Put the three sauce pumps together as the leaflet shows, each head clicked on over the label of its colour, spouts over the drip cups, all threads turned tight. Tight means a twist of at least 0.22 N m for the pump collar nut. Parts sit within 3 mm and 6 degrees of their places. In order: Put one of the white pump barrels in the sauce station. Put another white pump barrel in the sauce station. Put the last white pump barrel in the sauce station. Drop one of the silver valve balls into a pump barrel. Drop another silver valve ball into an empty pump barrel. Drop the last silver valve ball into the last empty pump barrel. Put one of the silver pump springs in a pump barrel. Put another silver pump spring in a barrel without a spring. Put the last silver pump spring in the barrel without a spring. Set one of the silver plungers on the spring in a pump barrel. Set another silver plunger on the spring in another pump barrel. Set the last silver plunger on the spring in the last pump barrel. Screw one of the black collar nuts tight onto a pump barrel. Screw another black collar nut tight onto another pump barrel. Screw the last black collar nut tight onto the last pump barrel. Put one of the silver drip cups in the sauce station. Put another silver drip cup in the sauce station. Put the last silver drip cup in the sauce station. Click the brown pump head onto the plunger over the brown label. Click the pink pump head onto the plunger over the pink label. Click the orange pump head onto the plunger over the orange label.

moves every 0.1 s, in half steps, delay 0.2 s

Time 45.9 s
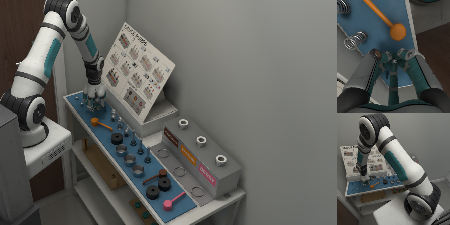C540 R445821622500600500423500564010t500488646i513496646m508511645r492510646l488496645e425673569

R586468442
R585470439
R585470439
R587472440
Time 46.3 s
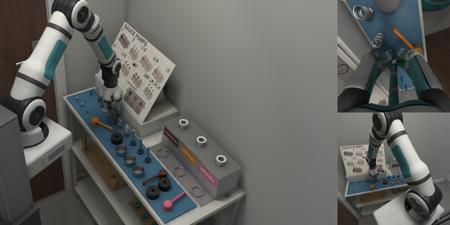C540 R464814610500600500423500564010t500488646i513496646m508511645r492510646l488496645e434667559

R588472443
R586474442
R587474440
R587476440
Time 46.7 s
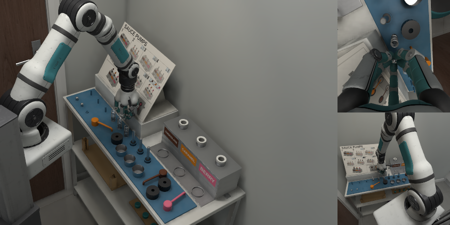C540 R485807595500600500423500564010t500488646i513496646m508511645r492510646l488496645e442665550

R586476442
R586476442
R587478440
R587478440
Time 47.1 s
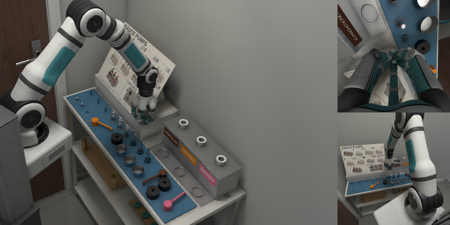C540 R503803584500600500423500564010t500488646i513496646m508511645r492510646l488496645e449664542

R587478440
R587478440
R586480442
R586480442
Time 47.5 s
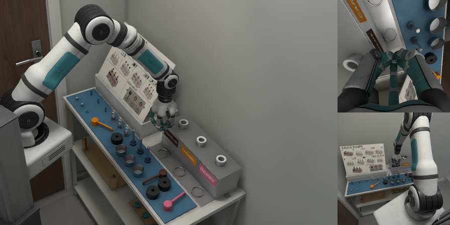C540 R524798570500600500423500564010t500488646i513496646m508511645r492510646l488496645e457666535

R587482440
R587482440
R586484442
R586484442i488504493m493491494r508489492l511503494
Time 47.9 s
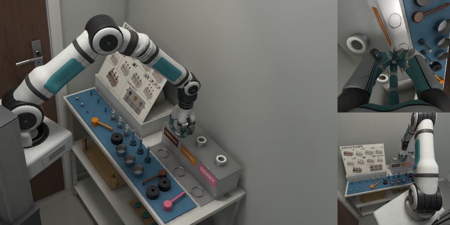C540 R544794557500600500423500564010t500488646i513496646m508511645r492510646l488496645e465672528

R587486440
R585488439
R584494441
R581502444
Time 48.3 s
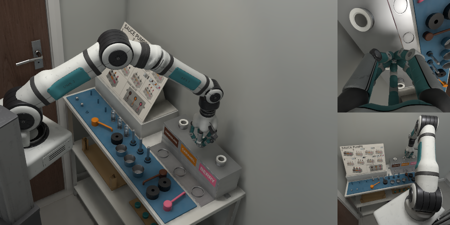C540 R561792545500600500423500564010t500488646i513496646m508511646r492510646l488496645e474682523

R564510455
R545516469
R521520485
R503522497
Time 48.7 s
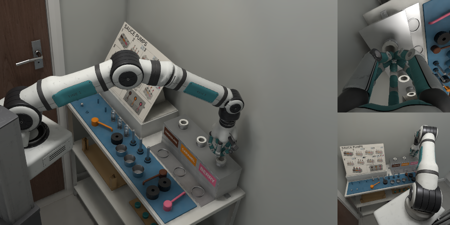C540 R577795535500600500423500564010t500488646i513496646m508511646r492510646l488496645e482696518

R497512501
hold
hold
hold
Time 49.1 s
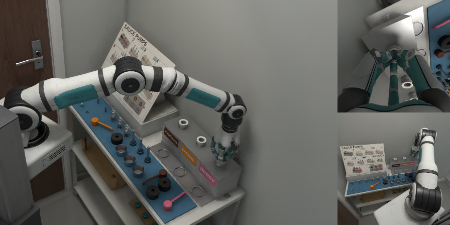C540 R577798535500600500423500564010t500488646i513496646m508511646r492510646l488496645e483698518

hold
R496498500
hold
R496498500
R496498500
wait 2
Rt500505497i494502496m497495497r504494496l505502497
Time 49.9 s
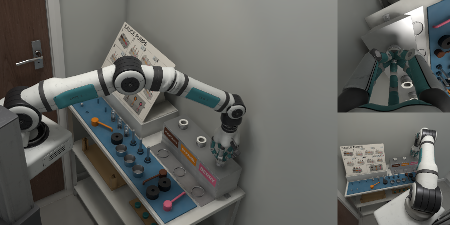C540 R577798535500600500423500564010t500488646i513496646m508511646r492510646l488496645e483698518

R498500499t500499500i499500500m500499500r500499500l501500500
Ri501500500m500501500r500501500l499500500
Rt500499500m500501500r499501500
R496500498t500499500i501500500m501501500l499500500
Rt500498500m501501500r499501500
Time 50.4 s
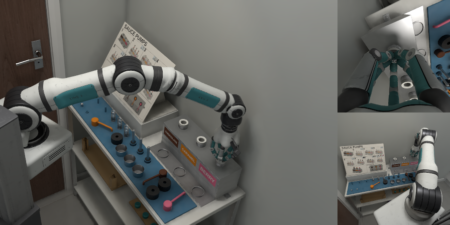C540 R577798535500600500423500564012t500486646i514495646m509512646r492511646l487496646e483698518

Rt500494500i505498500m503504500r497505500l495498500
R495498502t500496500i503499500m502503500r498503500l497499500
R486484507t500493501i507498500m504506500r496506500l493498500
R474468515t500493501i507498501m503504501r496506501
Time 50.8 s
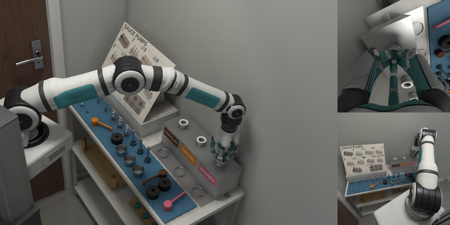C540 R577798535500600500423500564019t500483646i516495646m510514646r490513646l484495646e483698519

R456464528t500496501i503499501m502502501r498503501
R439474540t500499500m500500501l498499501
R424484549t500501500
R414490558l500500501
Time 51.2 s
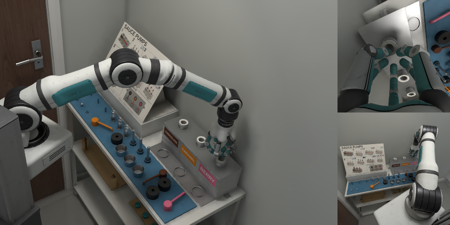C540 R568792541500600500423500564029t500477647i521493647m513518647r487518647l480493646e477686521

R411494561t500501500
R409498560
R409502560
R409502560
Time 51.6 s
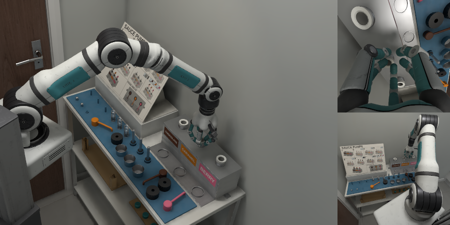C540 R551791553501600500423501564027t500478647i521493647m512517647r487518647l479493647e467674527

R409504560
R411504561
R411506561
R411508559
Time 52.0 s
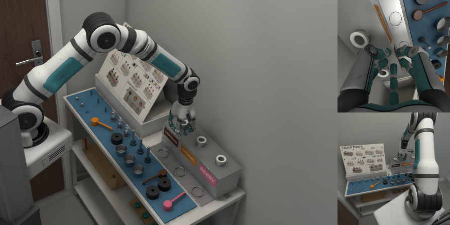C540 R532792567501600500423501564027t500478647i521493647m512517647r487518647l480493647e457666532

R411508559
R411508561
R411510561
R411510559
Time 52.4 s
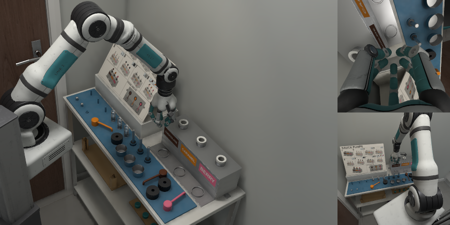C540 R512794580501600500423501564027t500479647i521493647m512517647r487518647l480493647e449662539

R411512559
R411512559
R411514559
R412514557
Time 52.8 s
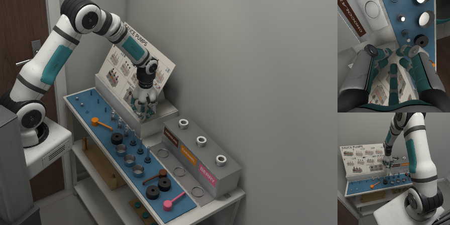C540 R490798596501600500423501564027t500479647i521493647m512517647r487518647l480493647e441661545

R412516557
R413516560
R413518560
R414518558
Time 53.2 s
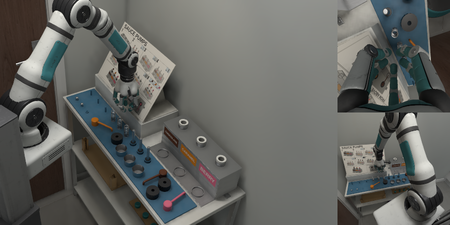C540 R470801609501600500423501564027t500479647i521493647m512517647r487518647l480493647e433662553

R414520558
R415522556
R415524556
R415524556
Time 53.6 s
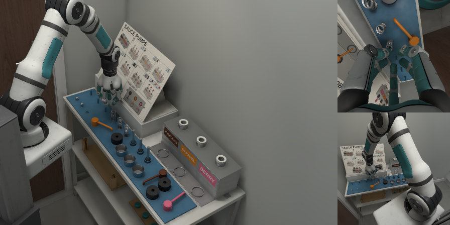C540 R451806623501600499423501564027t500479647i521493647m512517647r487518647l480493647e425666562

R417528557
R417534555
R423542551
R433548544
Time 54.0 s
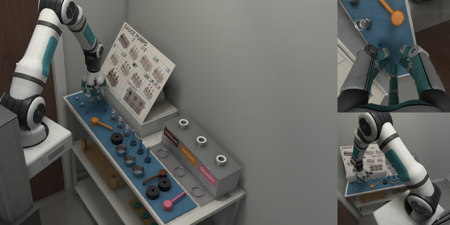C540 R434812634501600499423501564027t500479647i521493647m512517647r487518647l480493647e417673571

R453544531
R471534518
R486518507
hold
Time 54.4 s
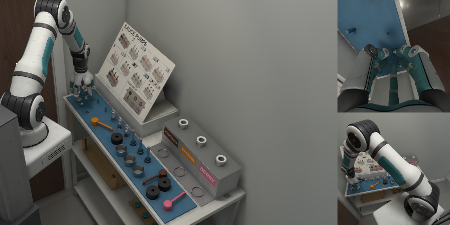C540 R421822643501600499423501564027t500479647i521493647m512517647r487518647l480493647e411682579

hold
hold
hold
hold
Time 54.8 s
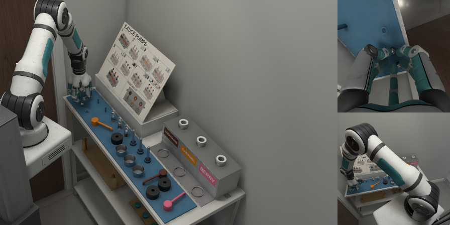C540 R420824644500600500423500564027t500479647i521493647m512517647r487518647l480493647e411682579

hold
R503496497
hold
R502498496
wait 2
R503514499
R504530500
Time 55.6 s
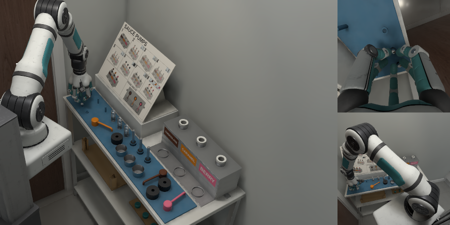C540 R421824644500600500423500564027t500479647i521493647m512517647r487518647l480493647e411682579

R503532499
R501524498t500502500i498501500m499498500r502498500l502501500
R502522496t500505500i495502500m497496500r503495500l505502500
R501518498i495502500m497496500r503495500l505502500
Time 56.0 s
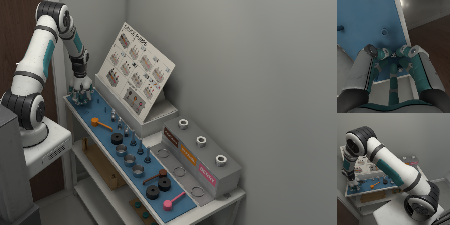C540 R421830644500600500423500564027t500479647i521493647m512517647r487518647l480493647e412687582

R501510498t500505500i494502500m497496500r504495500l506502500
R501502498t500505500i494502500m497495500r504495500l506502500
Rt500501500i497501499m498498499r502498499l503501499
Rt500505497i492502495m495494496r505493495l507502496
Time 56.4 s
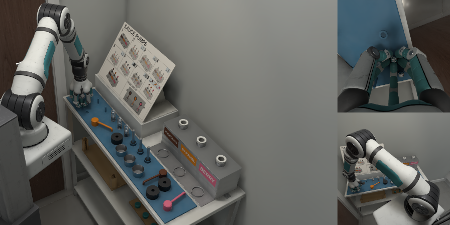C540 R421833644500600500423500564016t500484647i516495647m510513647r490513647l485495647e412689583

R502500496t500508495i487504492m493490493r508489492l511503493
R504482495t500509495i486504492m493489492r508489492l513504492
R511460489
R527442476r507491493
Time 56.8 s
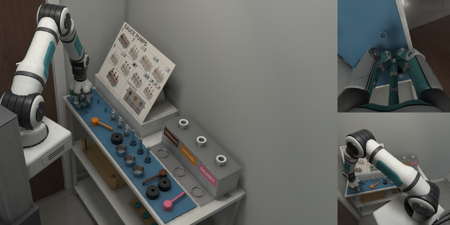C540 R421833644500600500423500564010t500486646i513496646m507511646r493510646l488496646e412688582

R545436464m494490494
R562440454r507491494
R574448446
R579454444
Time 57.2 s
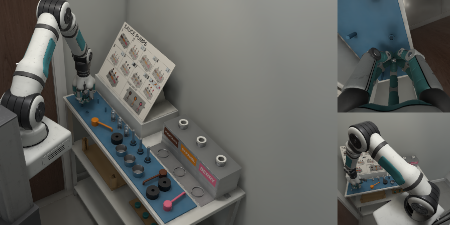C540 R429821638500600500423500564010t500486646i513496646m507510646r493510645l488496646e417677574

R580458442
R580462440
R582466441
R585468439
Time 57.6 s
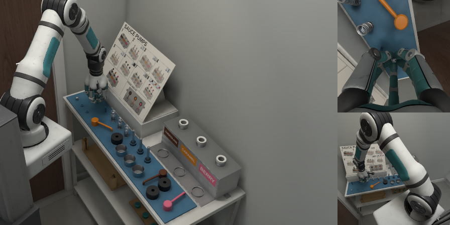C540 R448810624500600500423500564010t500486646i513496646m507510646r493510646l488496646e425668564

R585470439
R585472439
R585474439
R585474439
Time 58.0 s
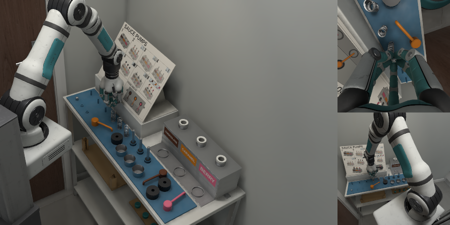C540 R465805613500600500423500564010t500486646i513496646m507510646r493510646l488496646e433663555

R585474439
R587478440
R587480440
R587480440t500509495i487503493m495489493r506491494l511503493
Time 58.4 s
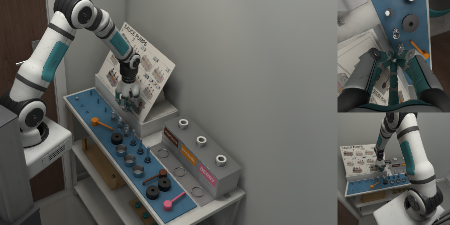C540 R484799600500600500423500564010t500486646i513496646m507510646r493510646l488496646e440661547

R586480442
R588482443
R588482443
R588484443
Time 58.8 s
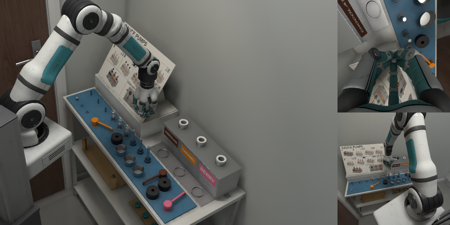C540 R506795586500600500423500564010t500486646i513496646m508510646r493510646l488496646e447662540

R590486444
R589488445
R591488446
R592490449
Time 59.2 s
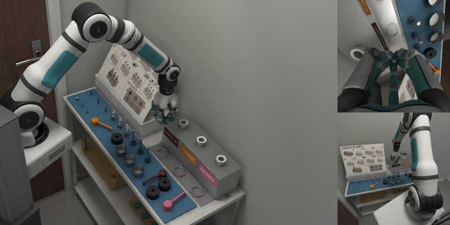C540 R526792574500600500423500564010t500486646i513496646m508510646r493510646l488496646e456666535

R591494451
R593502458
R590508465
R573514480
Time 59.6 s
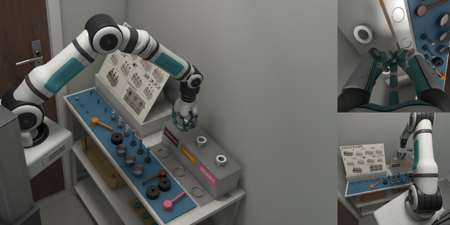C540 R544791564500600500423500564010t500486646i513496646m508510646r493510646l488496646e466675530

R551516491
R527520498
R506522500
R497514501
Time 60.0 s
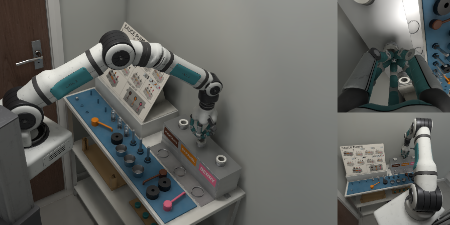C540 R559795560500600500423500564010t500486646i513496646m508510646r493510646l488496646e474685530

hold
hold
hold
hold
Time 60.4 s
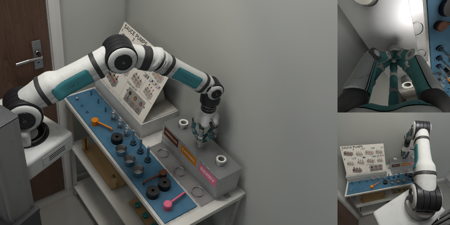C540 R559798561500600500423500564010t500486646i513496646m508510646r493510646l488496646e474686530

R496498500
R494498500
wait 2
Rt500510494l511502494
hold
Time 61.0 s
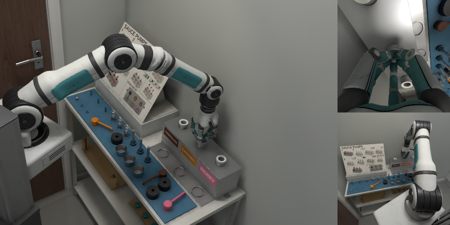C540 R559798561500600500423500564010t500486646i513495646m508510646r493510646l488496646e474686530

Rt500505497i493501496m497495497r503495497l505501497
R498498499t500500501i499500500m500499500r500499500l500501500
R498500499t500499500i501500500m500501500r500501500l499500500
Rt500499500i501500500m501501500r500501500
Rr500501499l499500499
Rt500498500i501499500r499501500l499499500
Rt500494500i505498500m503504500r497504500l495498500
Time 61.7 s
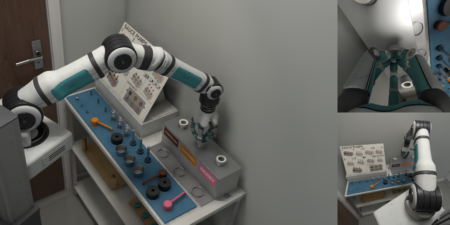C540 R559798561500600500423500564013t500485646i514495646m509512646r492511646l486496646e474686530

Rt500493500i507497500m504505500r496506500l495498500
R489492500i506498500r496505500
R478476500t500496501i507498501m504506501r496506501l496499501
R462466504t500500501i503499501m502503501r498502501
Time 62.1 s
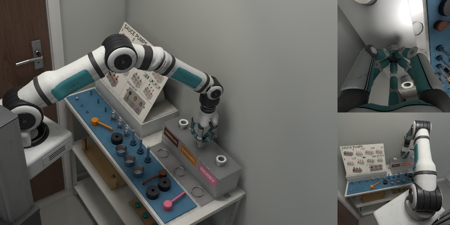C540 R558797561500600500423500564024t500479646i519494646m511515646r489516646l482494646e474685530

R442472509i500500501m501501501
R423484519
R410492530m499499500r501499500
R404496539
